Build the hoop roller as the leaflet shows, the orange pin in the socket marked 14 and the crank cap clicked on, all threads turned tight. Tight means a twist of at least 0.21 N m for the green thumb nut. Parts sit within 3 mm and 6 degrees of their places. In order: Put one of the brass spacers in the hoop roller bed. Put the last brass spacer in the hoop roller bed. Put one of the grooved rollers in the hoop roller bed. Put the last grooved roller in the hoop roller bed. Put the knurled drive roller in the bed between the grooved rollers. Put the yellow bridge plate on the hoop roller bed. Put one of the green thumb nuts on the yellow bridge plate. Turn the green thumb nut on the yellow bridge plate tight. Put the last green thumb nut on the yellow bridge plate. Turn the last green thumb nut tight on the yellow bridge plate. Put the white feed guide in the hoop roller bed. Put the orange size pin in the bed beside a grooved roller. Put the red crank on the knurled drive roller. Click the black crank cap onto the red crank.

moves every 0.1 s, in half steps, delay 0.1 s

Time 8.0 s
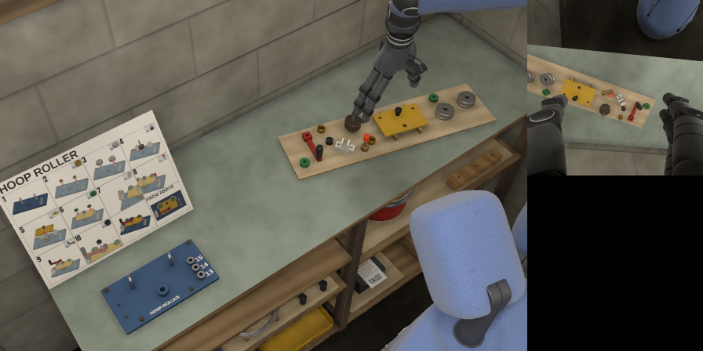C552 R576782535499600500420500440152t500408677i515590678m485590678e666657481

hold
hold
hold
R490502501500486500500t500504500i500496500m500496500
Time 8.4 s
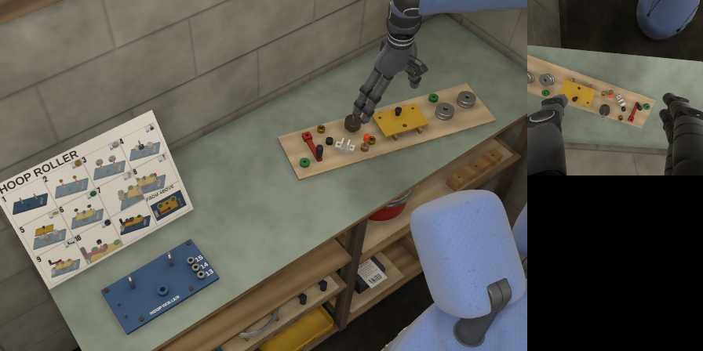C552 R576782535499600500420499440152t500408677i515590678m485590678e665657480

R482510513500466500500t500512500i500488500m500488500
R467524527500440500500i500489500m500489500
R457532537500420500500t500510499i500490499m500490499
R449536542501408501500t500507499i500490499m500490499
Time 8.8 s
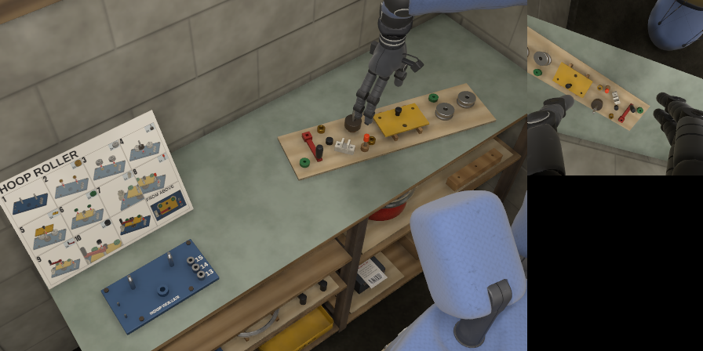C552 R571786539500600500442499419136t500420677i515578679m485578679e659656482

R447536544501404501500t500506500i500489500m500489500
R449536542501402501500t500506500i500488500m500488500
R449536542501402501500t500507500i500488500m500488500
R449536542501404501500t500508500i500488500m500488500
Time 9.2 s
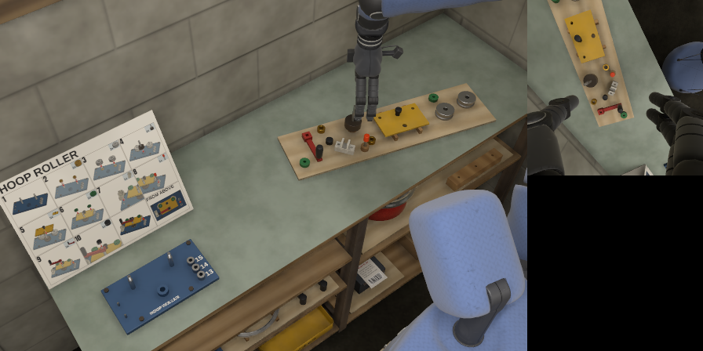C552 R561794549500600499508499400113t500428677i515564678m485564678e641655487

R450536541503406503500t500508500i500488500m500488500e432524531
R450536541503408503500t500508500i500488500m500488500e455546542
R452538542500408503500t500509500i500488500m500488500e464560549
R452548542500408503500t500509500i500488500m500488500e462570555
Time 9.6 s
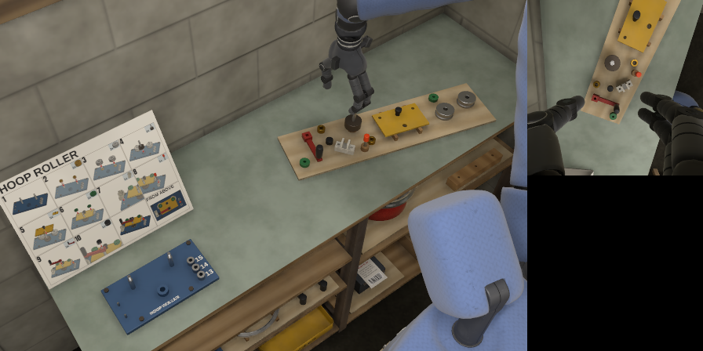C552 R550802558500600500569500428089t500438677i515550678m485550678e625659493

R450556541501408501500t500510500i500488500m500488500e462576555
R457570534501422501500t500510500i500488500m500488500e476590558
R470584524501442501500t500512500i500488500m500488500e491602559
R486590514503468503500t500512500i500488500m500488500e500594551
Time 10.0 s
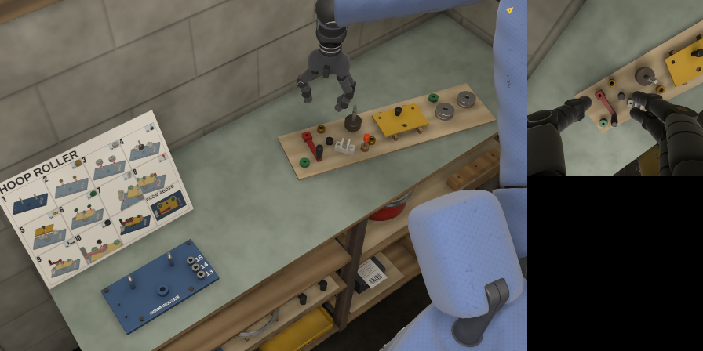C552 R541816567500600499598499480062t500451677i515535678m485535678e617673504

R494590503t500512500i500495500m500495500e496576538
R499572496501498501500t500512500i500495500m500495500e491554525
R500550494t500512500e491538517
R500524497t500501500e494524511
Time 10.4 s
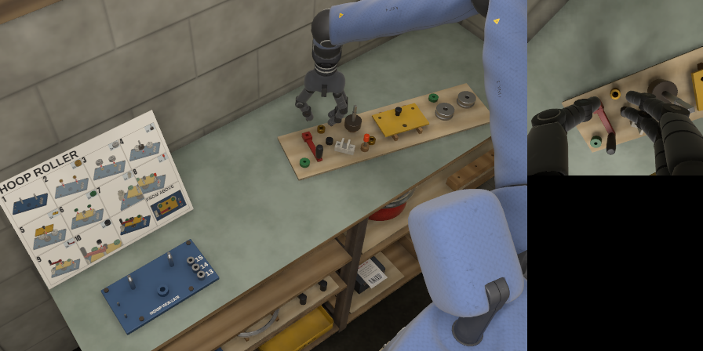C552 R539833568500600499600500490038t500466677i515526678m485526678e616688511

Rt500508498i500492498m500492498e499514507
Rt500505500i500499500m500499500
Rt500509498i500496499m500496499
Rt500501501i500503501m500503501
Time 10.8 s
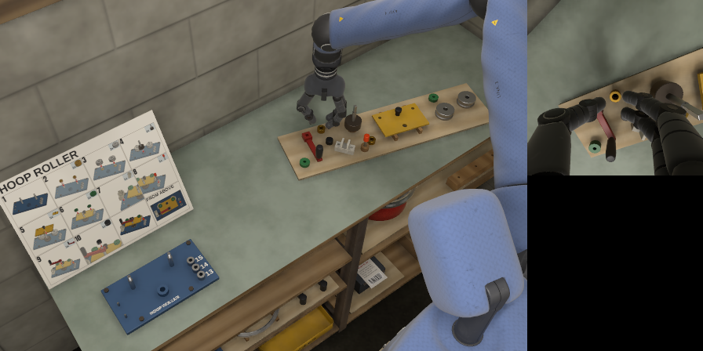C552 R539836568499600499600500490025t500474676i515522677m485522677e616690512

hold
R499496496
R500494494
Ri500501500m500501500
R500494497
